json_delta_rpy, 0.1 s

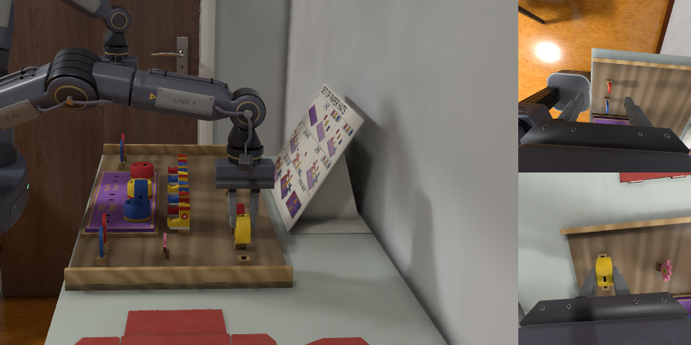R 657 -341 104, 0 0 -100, -100 0 0, 27. L 372 365 184, 0 0 -100, 100 0 0, 74. Base. Camera 515 -1694 631, 12 95 -30, 99 -11 4

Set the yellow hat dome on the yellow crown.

{"right": {"position": {"x": -11.6, "y": 19.9, "z": 11.8}, "grip": 0.22}}
